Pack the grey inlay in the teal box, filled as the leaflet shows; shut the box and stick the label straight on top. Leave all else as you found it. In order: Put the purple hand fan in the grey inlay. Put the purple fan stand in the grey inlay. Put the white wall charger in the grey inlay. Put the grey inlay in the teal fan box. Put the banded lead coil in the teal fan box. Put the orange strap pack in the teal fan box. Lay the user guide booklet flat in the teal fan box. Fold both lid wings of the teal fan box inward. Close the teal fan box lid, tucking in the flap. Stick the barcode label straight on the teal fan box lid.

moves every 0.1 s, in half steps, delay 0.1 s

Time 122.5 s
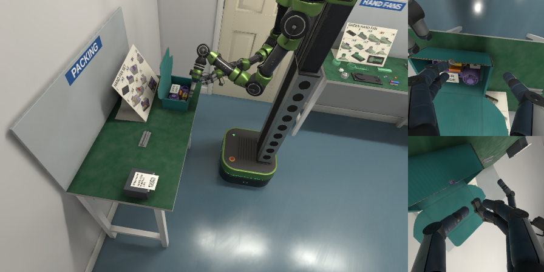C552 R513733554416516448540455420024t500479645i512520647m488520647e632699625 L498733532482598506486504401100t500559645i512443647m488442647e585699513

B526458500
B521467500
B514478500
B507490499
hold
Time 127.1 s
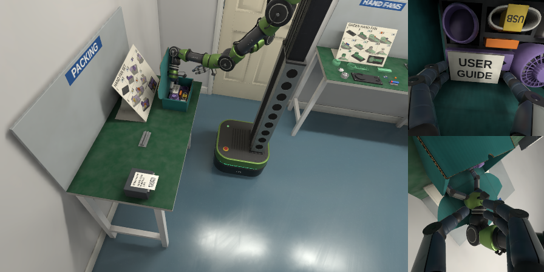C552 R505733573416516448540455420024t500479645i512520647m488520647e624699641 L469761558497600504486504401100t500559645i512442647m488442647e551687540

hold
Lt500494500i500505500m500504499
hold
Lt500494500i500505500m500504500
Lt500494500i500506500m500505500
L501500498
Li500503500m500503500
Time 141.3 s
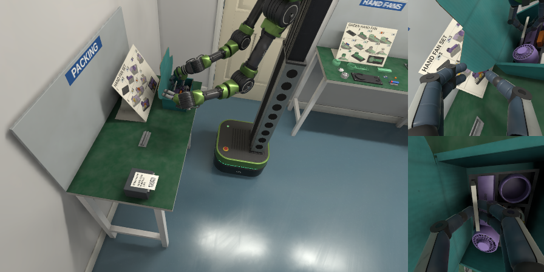C552 R472754557468594509594533492001t500490644i512509646m488509646e574689603 L467725498431531565560575527034t500526645i512475647m488475647e568695503

R499504509490500501500
R496506507493500500500
R493506505
R491508504
R490506506
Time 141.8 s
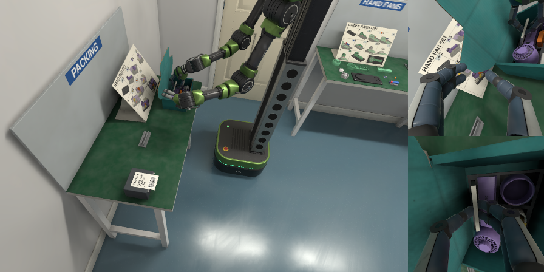C552 R471756558468595503594533490001t500490644i512509646m488509646e574690604 L467725498431531565560575527034t500526645i512475647m488475647e568695503

R490506506t500515493
R493502505500500504500t500507497i500493497m500493497
R496498502501500510500t500500499i500501500m500500501
R501496503501500514500t500499499i500502500m500502500
R502496501502500517500t500498499i500503500m500503500
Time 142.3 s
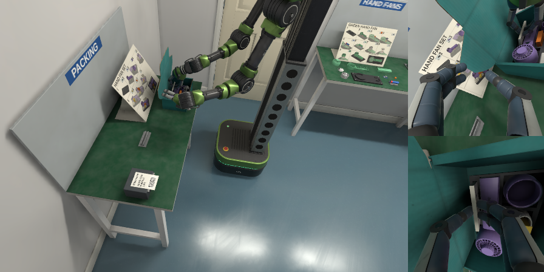C552 R469757559465594504593535490004t500488645i512509646m488509647e574690604 L467725498431531565560575527034t500526645i512475647m488475647e568695503

R501496503502500520500t500498500i500503500m500503500
R499498502503500523500m500502500
R496498502503500518500
R495498501i500502500m500502500
hold
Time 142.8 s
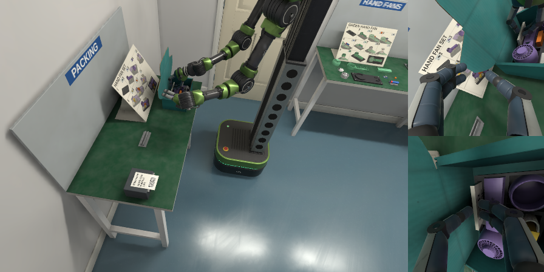C552 R468757559453588506587548491009t500486645i512513646m488513647e576691604 L467725498431531565560575527034t500526645i512475647m488475647e568695503

Rt500499501
hold
hold
Rt500499500
hold
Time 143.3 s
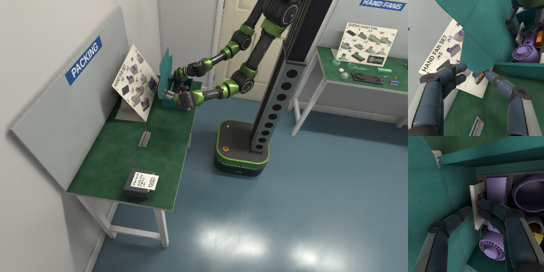C552 R468757559452587506587549491012t500485646i512514646m488514647e576691604 L467725498431531565560575527034t500526645i512475647m488475647e568695503

R506490501
R511480502
R519464499
R526450499
R532438500496504500500
R535436507489510498500t500495500i500505500m500505500
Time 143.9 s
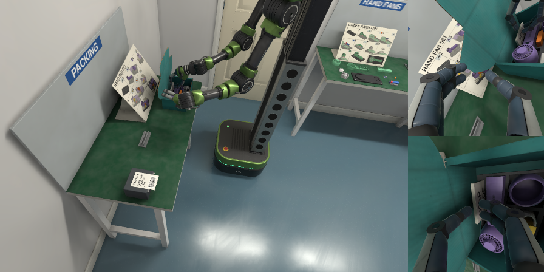C552 R471751559452587506587548491013t500484645i512514646m488514647e581693607 L467725498431531566560575527034t500526645i512475647m488475647e568695503

R531446518481518493500t500490500i500511500m500511500
R527460529471528490500
R521474540463536488500
R518480549458542485500
R515482555454544483500t500499500
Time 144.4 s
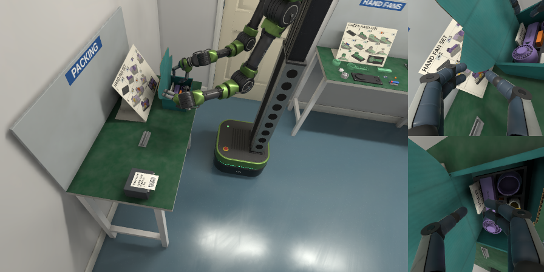C552 R476741563457590497586540467032t500475646i512524646m488524647e585696612 L467725498431531566560575527034t500526645i512475647m488475647e568695503

R513480558451546481500
R511482562451546481500
R508482562451546481500
R505484563451546481500
R503484562451546481500
